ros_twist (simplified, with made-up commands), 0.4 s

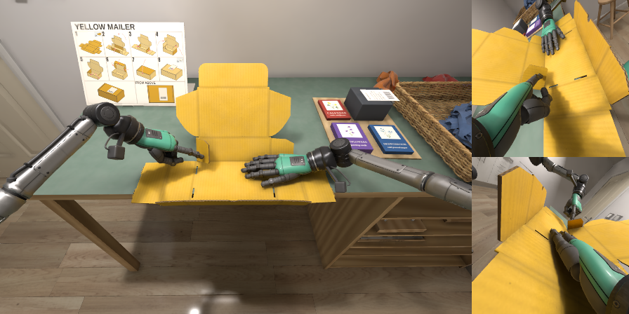R 513 -113 771, 2 39 -92, 2 92 39, 29, tips 56 104 74, 27 143 97, 4 153 102, -18 145 98, -40 123 85. L 524 196 847, -1 5 -100, -37 93 5, 0, tips 30 -83 87, 29 -143 97, 5 -40 64, -10 -38 59, -21 -38 55. Base. Head 0 41. Camera 125 1 1318, 68 0 -73, 0 -100 0

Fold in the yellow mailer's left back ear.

right_twist: {linear: {x: 0.000, y: 0.000, z: 0.000}, angular: {x: 0.00, y: 0.00, z: 0.00}}
right_gripper: {position: 0.014}
right_thumb: {thumb_x: 0.000, thumb_y: 0.000, thumb_z: 0.000}
right_index: {index_x: 0.000, index_y: 0.000, index_z: 0.000}
right_middle: {middle_x: 0.000, middle_y: -0.003, middle_z: 0.002}
right_ring: {ring_x: 0.000, ring_y: -0.001, ring_z: -0.002}
right_little: {little_x: 0.000, little_y: 0.000, little_z: 0.000}
left_twist: {linear: {x: 0.018, y: -0.064, z: -0.037}, angular: {x: 0.00, y: -0.01, z: 0.17}}
left_gripper: {position: 0.000}
left_thumb: {thumb_x: 0.000, thumb_y: 0.000, thumb_z: 0.000}
left_index: {index_x: -0.016, index_y: 0.001, index_z: 0.001}
left_middle: {middle_x: 0.000, middle_y: 0.000, middle_z: 0.000}
left_ring: {ring_x: 0.000, ring_y: 0.000, ring_z: 0.000}
left_little: {little_x: 0.000, little_y: 0.000, little_z: 0.000}
cmd_vel: {linear: {x: 0.000, y: 0.000}, angular: {z: 0.000}}
head: {pan: 0.00, tilt: 0.00}
